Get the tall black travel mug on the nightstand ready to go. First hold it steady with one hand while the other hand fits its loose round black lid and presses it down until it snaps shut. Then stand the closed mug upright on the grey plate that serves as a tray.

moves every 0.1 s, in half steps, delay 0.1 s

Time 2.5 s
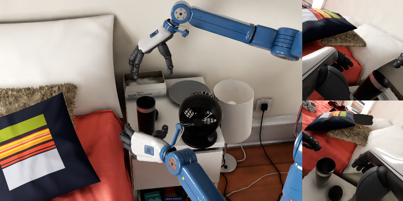C540 R495764609504599486401501484119t521496677i530637678m506637678r482638673l460638650e627724600 L490791555499535593600501500125t521507677i530360678m506360678r482359673l460360649e578785404

R484502492501494503500 L502526533
R493502495 L500512517
hold
hold
hold
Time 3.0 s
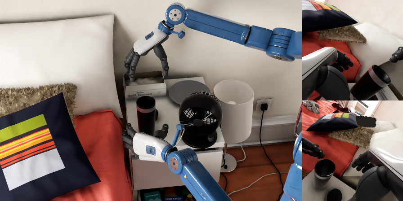C540 R493765609503599487402500481119t521496677i530637678m506637678r482638673l460638650e624724599 L490795560498534594600500502125t521507677i530360678m506360678r482359673l460360649e581785409

hold
hold
R501496496 L501496498
R501494496
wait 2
L500498500r500501500l500498499
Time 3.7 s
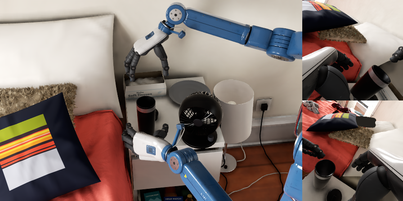C540 R493765608503599487402500481119t521496677i530637678m506637678r482638673l460638650e625724599 L490795560498535594600500502125t521507677i530360678m506360678r482359673l460360649e581785410

L500500506t500496500i500503500m500504500r500504500l500501500
L499502515t500493500i500507500m500507500r500507500l501504502
L500506528t500490500i500509500m500510500r500510500l501506503
L500508539t500495500i500510500m500505500r500505500l500504502
L500506549t500496500i500504500m500505500r500505500l500505502
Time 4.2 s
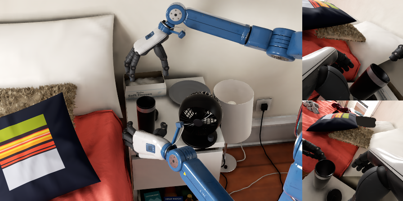C540 R493765608503599487402500481119t521496677i530637678m506637678r482638673l460638650e624724599 L490796566499534594600500501106t522497677i530371678m506370678r482369672l461364652e581785416

L500506556t499500500i500499500m500501500r500504500l500504502
L501504554t500491500i500502500m500503500l500505502e489492556
L500502545t500499500i500501500l500498499e481492540
L499500530t500499500i500501500m500501500l500499500e481494527
L499498519i500501500m500501500l500501500e485494518
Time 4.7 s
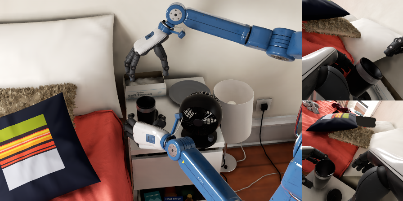C540 R493765608503599487402500481119t521496677i530637678m506637678r482638673l460638650e625724599 L489798579499534594600500501099t521493677i530373678m506373678r482373672l461369653e578784427

Le489496511
hold
Ll500501501
L501498498502500501500l500500501
hold
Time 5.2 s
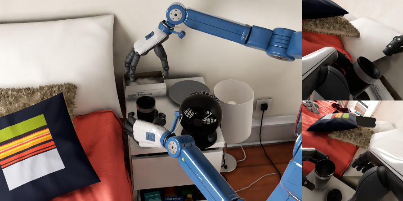C540 R493765608503599487402500481119t521496677i530637678m506637678r482638673l460638650e625724599 L489798580498534594600500502099t521493677i530374678m506373678r482373672l461371654e578783428

hold
R501508496 Lm500502500r500502500l500501500
R504522495 Lt500496500i500504500m500505500r500506500l500504500
R507542494 Lt500492500i500507500m500508500r500509500l500506500
R507558494 Lt500490500i500510500m500510500r500510500l499506499
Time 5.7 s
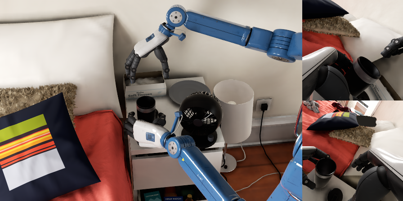C540 R494770608503599487402500481119t521496677i530637678m506637678r482638673l460638650e626726598 L489798580498534594600500502090t521490677i530378678m506378678r482379672l462379657e578783428

R505576493 Lt500490500i500510500m500511500r500510500l499505498
R502588494 Lt500490500i500511500m500511500r500510500l499506499
R501592496499500502500 Lt500490500i500511500m500510500r500505500
R503590499 Lt500498500i500505500m500499500r500505500l500506500
R503580499 Lt501492499i500503499m500502499l500505500
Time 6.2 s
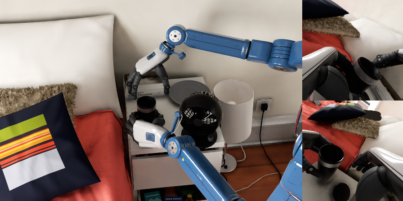C540 R494791607503599486402500481119t521496677i530637678m506637678r482638673l460638650e626733594 L489798580498534594600500502068t521480677i530391679m506390678r482391673l461387655e578783428

R501566496e489514483 Lt501481497i500508498m500504498
R499544497502500501500 Lt502472495i500513498m500508498r500503500
R501526498 Lr500504499
R501510498m500501500 Lt501472495i500516498m500510498l500503500
R503502499 Lt501473495m500511498
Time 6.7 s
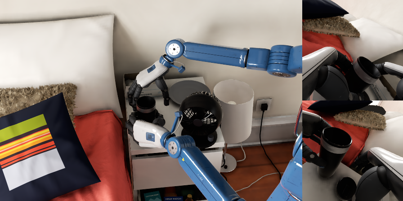C540 R494806607503599486402500481119t521496677i530637678m506637678r482638673l460638650e624737590 L489798580498534594600500502066t522477676i530390678m506390678r482393672l461392655e578783428

hold
hold
hold
hold
R499518497t500504500i500498500m500496500r500496500l500502499
R499540497t500507500i500494500m500493500r500493500l500499501
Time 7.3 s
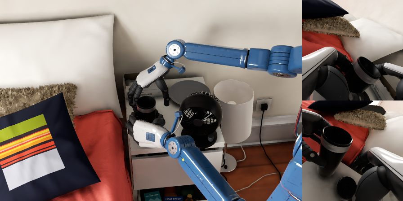C540 R494807608503599486402500481118t521497677i530637678m506637678r482637673l460639650e624738589 L489798580498534594600500502066t522478677i530391678m506390678r482393672l461394655e578783428

R500552496t500510500i500491500m500490500r500491500l501496502
R501548498t500510500i500490500m500490500r500490500l501494503
R501536498t500511500i500490500m500490500r500490500l500493503
R501520498502502501500t500511500i500490500m500490500r500489500l500492503
R501506498t500510500i500490500m500489500r500489500l500491502
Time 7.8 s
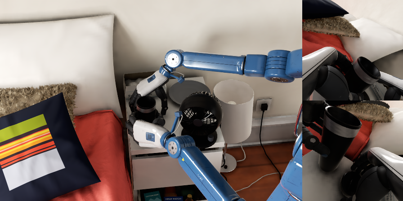C540 R494819607503599485402500481089t522512677i530622678m506622678r482622673l461631653e621740586 L489798580498534594600500502066t522478677i530391678m506390678r482393672l461394655e578783428

Rt500510500i500490500m500489500r500489500l500490501
Rt500509500i500489500m500489500r500490500l500490500
Rt500498500i500495500m500499500r500495500l500491500
Rt500508499i500498499m500498499l500492500
Rt501520498i500495499m500496499 Lt500472495m500510498
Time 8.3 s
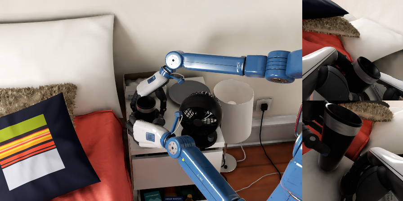C540 R494820607503599486402500481072t522518677i530610678m506613678r482608673l461613655e621740585 L489798580498534594600500502066t522478677i530391678m506390678r482393672l461394655e578783428

Rt501528495i500490498m500493498l500498500
Rt501525496i500489498m500491498
Rt501527496i499484498m500487498r500498500l500498500
Rt501525496m501486498r500497500l500496500
hold
Rt501527495
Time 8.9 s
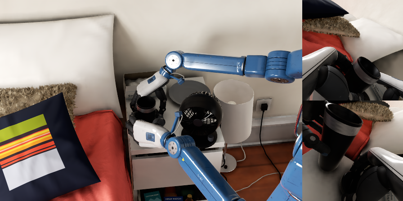C540 R494820607503599486402500481068t522522677i530611678m505614678r482606673l461609655e621740585 L489798580498534594600500502066t522478677i530391678m506390678r482393672l461394655e578783428

R501494498
R501484498
R501470498
R501448498
R501428498
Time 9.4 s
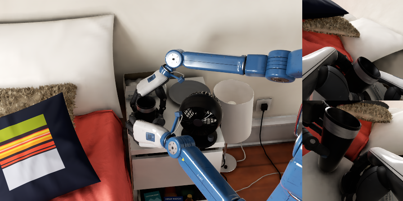C540 R494817607503599486402500481068t522522676i530610678m506614678r482605673l461607655e622740586 L489798580498534594600500502066t522478677i530391678m506390678r482393672l461394655e578783428

R501408498
R501398498
R499394497e497464529
R501396498
R500394496
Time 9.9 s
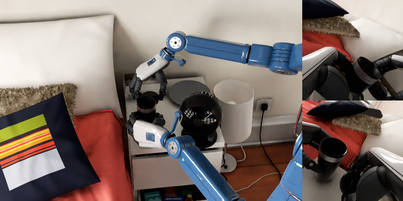C540 R494794607502599487402500482068t522522676i530610678m506614678r482605673l461607655e627735593 L489798580498534594600500502066t522478677i530391678m506390678r482393672l461394655e578783428

R500394489498498499500
R496400471
R494416448
R491446424
R490476408
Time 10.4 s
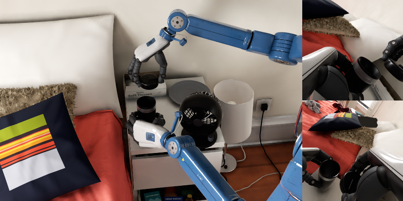C540 R493768602502599487402499481068t522522676i530610678m506614678r482605673l461607655e627728598 L489798580498534594600500502066t522478677i530391678m506390678r482393672l461394655e578783428

R490500408
R491508422
R494514448
R499518474
R502510490
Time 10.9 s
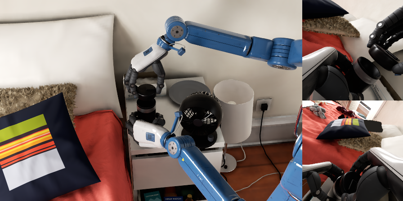C540 R491767581503599487402500481068t522522676i530610678m506614678r482605673l461607655e625732594 L489798580498534594600500502066t522478677i530391678m506390678r482393672l461394655e578783428

R501502496
hold
hold
R500502496
R498508495
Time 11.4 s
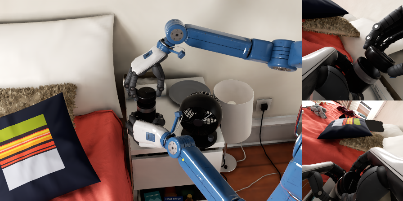C540 R491769580503599486402500481068t522522676i530610678m506614678r482605673l461607655e625733594 L489798580498534594600500502066t522478677i530391678m506390678r482393672l461394655e578783428

R498512495
R499512497
R501510498 Lt499472495i499516498m501510499
R501508498t500527495m501487497
R501508498e496498499
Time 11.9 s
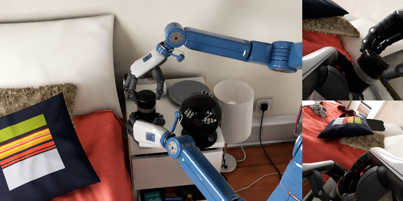C540 R490772580503599486402500481068t522522676i530610678m506614678r482605673l461607655e625734593 L489798580498534594600500502066t521478677i530391678m506390678r482393672l461394655e578783428

R501508498e498496499
R501510498
R501512498
R503516499
R502518501
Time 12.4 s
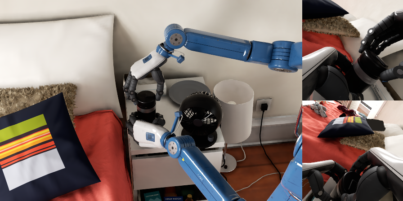C540 R490773580502599486402500481068t522522676i530610678m506613678r482605673l461607655e625734593 L489798580498534594600500502066t521478677i530391678m506390678r482393672l461394655e578783428

hold
hold
R503508499
R503502499
R501498498
R501494498
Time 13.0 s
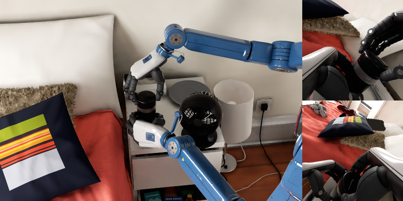C540 R490773580503599486402500481068t522522676i530610678m506613678r482605673l461607655e625734593 L489798580498534594600500502066t521478677i530391678m506390678r482393672l461394655e578783428

R503494499
R503492499
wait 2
R501496498t500514498i500493499m500494499
R501500498t501500500i500499500m500499500
R501500498t500499500i500501500m500501500r500501500l500501500
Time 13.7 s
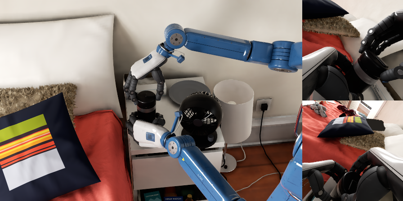C540 R490773580502599486402500481071t522520676i530611678m506614678r482605673l461607655e626734593 L489798580498534594600500502066t521478677i530391678m506390678r482393672l461394655e578783428

R501502498
R501510498504500500500t499500500i500501500m500501500r500502500l500502500
R501518496510500502500i500501500m500501500r500502500l500502500
R501524496514500503500t499496500i500505500m500505500r500506500l500506500
R501526496514500503500t499492500i499509500m500509500r500512500l501508500
R501524496514500503500m500506500r500512500l500513500
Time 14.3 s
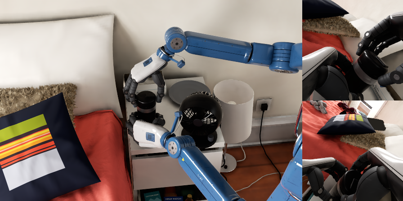C540 R490778580501600494402500481079t522516677i530615678m506618678r482611673l461613655e627736592 L489798580498534594600500502066t521478677i530391678m506390678r482393672l461394655e578783428

R502518494512500502500t500497500i500503500m500501500l500509500 Lt501472495m500510497r501504500
R501508496t500501500m500498500
hold
R501498498
hold
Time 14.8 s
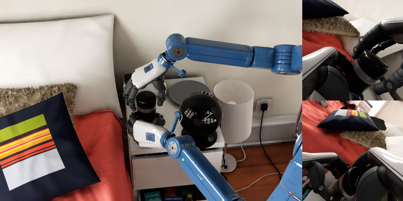C540 R490781580500600500402500481087t521513677i530620678m506621678r482620673l461624655e628737592 L489798580498534594600500502066t521478677i530391678m506390678r483393673l461394655e578783428

Rt500502500i500498500m500498500r500498500l500499500 Lt501479497i499512498m500507498r500503499
R501500498t500506500i500495500m500494500r500495500l500495500 Lt500493500i500504500m500503500r500501500
Rt500509500i500492500m500491500r500492500l500492500 Lt500501500i500499500m500499500r500499500
R501500498t500511500i500490500m500490500r500490500l500491500 Ll500499500
Rt500511500i500490500m500490500r500490500l500491500 Li500499500m500499500r500499500l500498500
Rt500503500i500499500m500499499r500496500l500496500 Lt500500499i500499500m500499500r500499500
Rt501514498i500496499m500496498 Lt500502500i500497500m500497500r500497500l500496500
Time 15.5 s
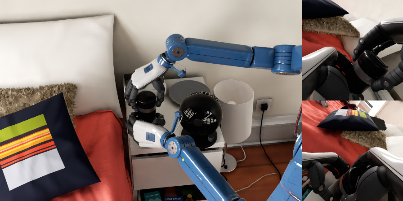C540 R490782580500600500402500481070t521520677i530610678m506612679r482607673l461611655e628737592 L489798580498534594600500502070t521480677i530389679m506389678r483391673l460393655e578783428

Rt502525496i499491498m500494498 L501494487t500506500i500493500m500493500r500491500l500492500
R503496499t502527495i499488498m500492498 L502488473t500508500i500491500m500491500r500488500l501490500
R502486501t501527495i499484498m500488498 L501482451t500509500i500491500m500490500r500488500l501487501e486506452
R505472504m501487498r500497500l500497500 L500474432t500508500i500492500m500492500r500490500l500487500e481506431
R515452516 L502470415e483504416
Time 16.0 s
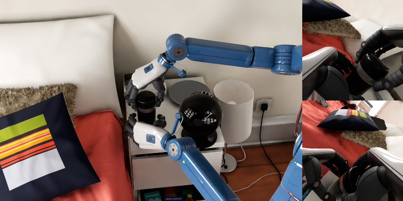C540 R491781580500600500402500481068t522523676i530611678m505613678r482608673l461610655e628736593 L489796573498534594600500502091t521490676i530378679m506377678r483377673l461376656e577784418

R530438533 L503466409l500496499e482500407
R543442555500502500500 L503468413
R556456571 L501472423
R562472579500502500500 L502480445
R563480582500504500500 L500486466
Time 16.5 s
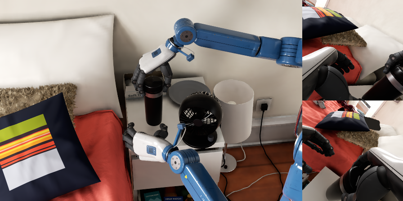C540 R500769591500600500402500482068t522523676i530611678m506613678r482605673l461608655e636732599 L490789552498534594600500502098t521494676i530374679m506374678r483373673l461371654e576784400

R565486583 L499492485
R565488583499502497500
R566492581499504497500 L501498498
R564494580t499527495 L501498498500500500500
R566498581501504498500
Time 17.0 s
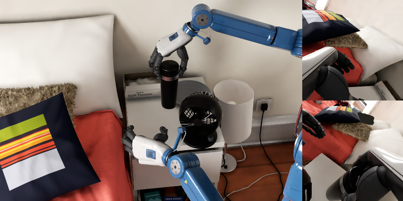C540 R519767616500600500401500485068t522523676i530611678m506613678r482605673l461608655e655728607 L490787548498534594600500502099t521494676i530374679m506374678r483373673l461370654e575784395

R564500580501504498500
R564504580500504500500e544482515
R563508577500504500500
R555514570501504498500
R543522555501504498500
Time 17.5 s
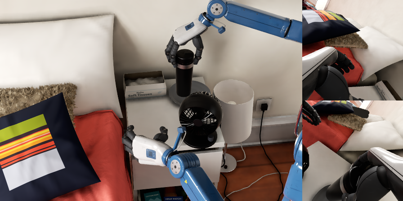C540 R534768636499600500401499488068t521523676i530611678m506613679r482605673l461608655e667725610 L490787548498534594600500502099t521494676i530374679m506374678r483373673l461370654e575783395

R527524532
R511522511
R503510499
R500500496
hold
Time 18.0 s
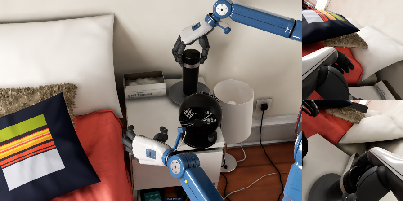C540 R541775645500600499401500489068t521523676i530611678m506613679r482605673l461608655e670725610 L490787548498534594600500502099t521494676i530374679m506374678r483373673l461370654e575783395

hold
R501494498
hold
L501498496
R499492497
hold
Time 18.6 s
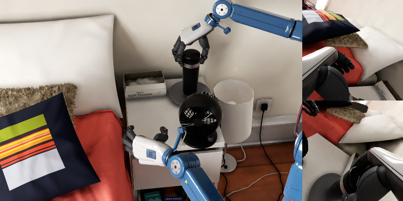C540 R540775645500600500401500489068t521523676i530611678m506613679r482605673l461608655e670725610 L490787548498534594600500502099t521494676i530374679m506374678r483373673l461370654e575783395

hold
hold
R501498498
R501502498
R501506496
R501506496
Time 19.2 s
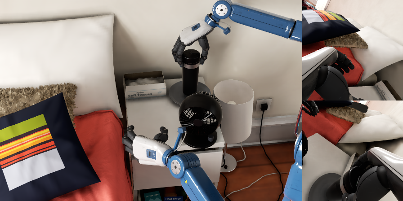C540 R540776645500600500401500489068t521523676i530611678m506613679r482605673l461608655e670726610 L490787548498534594600500502099t521494676i530374679m506374678r483373673l461370654e575783395

R501506498t502526495
R499506497
R499506497
R501506498
R503506499
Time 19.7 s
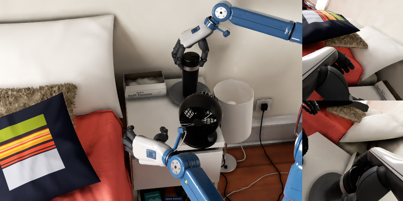C540 R540779645500600500401500489068t521523676i530611678m506613679r482605673l461608655e670727609 L490787548498534594600500502099t521494676i530374679m506374678r483373673l461370654e575783395

R501508496
R501506498
R501506498
R501494498
hold
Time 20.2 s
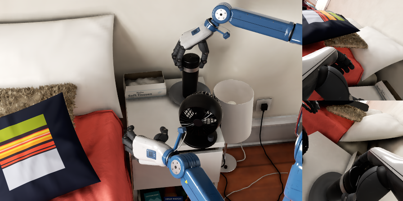C540 R540780645500600500401500489068t522523676i530611678m506613678r482605673l461608655e670727609 L490787548498534594600500502099t521494676i530374679m506374678r483373673l461370654e575783395

Rt500527495
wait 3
R501498498t500514499i500492500m500494499
R501500498t501500500i500499500m500499500
R501502498t500499500i500501500m500501500r500501500l500501500
hold
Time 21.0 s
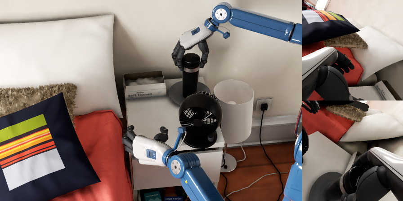C540 R540780645500600500401500489071t522520677i530612678m505614679r482605673l461608655e670728609 L490787548498534594600500502099t521494676i530374679m506374678r483373673l461370654e575783395

R501490498t499500500i500501500m500501500r500502500l500502500
R501472498i500501500m500501500r500502500l500502500
R501446498t500496500i500505500m500505500r500506500l500506500
R501426496t500491500i499509500m500508500r500512500l500512500
R500408494t500488500i499512500m500509500r500516500l501512500
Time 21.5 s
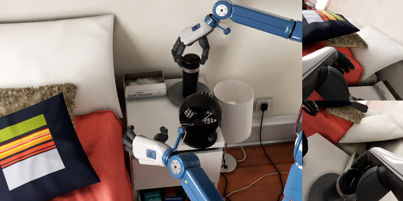C540 R541774645500600500401500489078t522517677i530617678m505618679r482610673l460613656e670726610 L490787548498534594600500502099t521494676i530374679m506374678r483373673l461370654e575783395

R501400492t500489500i500511500m500510500r500515500l501513499
R509400482t500494500i500505500m500506499
R517406468m500502499l500505499
R521420457i500499500
R522436455
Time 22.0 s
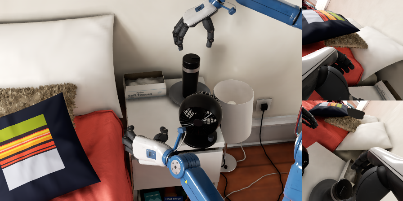C540 R543746639500600501401500490101t522505677i530628678m505628678r482628673l461630654e673717614 L490787548498534594600500502099t521494676i530374679m506374678r483373673l461370654e575783395

R518458464
R512476475
R507490488
hold
hold
